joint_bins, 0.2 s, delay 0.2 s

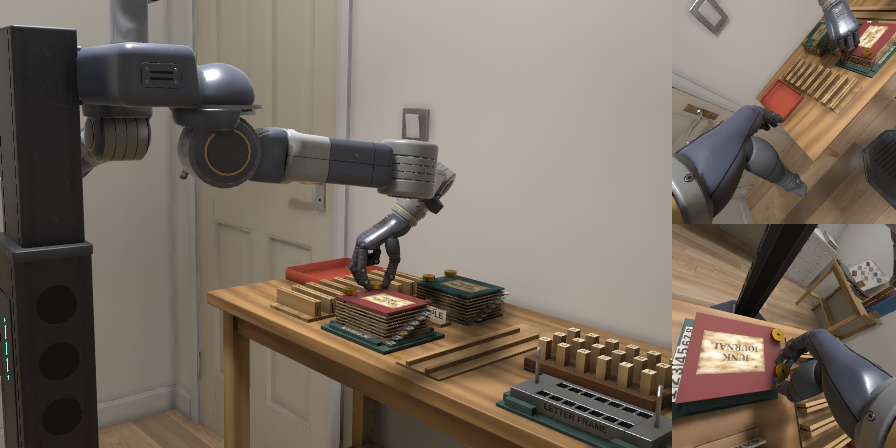R joints 12 83 -96 47 121 -100 -119, 493 -70 73, 0 0 -100, -90 44 0, 18, tips 15 30 124, 24 62 125, 6 64 125, -10 40 62, -21 40 56. L joints 88 79 -45 131 99 -103 27, 307 277 258, -12 0 -99, -96 24 12, 96, tips 15 12 123, 21 -106 124, 4 -106 125, -13 -107 122, -28 -104 102. Torso joints 567. Base. Camera -395 -1170 443, 57 80 -18, 81 -58 2

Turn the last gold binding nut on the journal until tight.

161 129 120 174 119 191 212 9 129 128 128 128 128 128 128 128 128 128 129 126 128 129 126 128 126 127 128 126 128 127 255 128 128 128 128 128 128 128 128 128 128 128 128 128 128 128 129 128 128 128
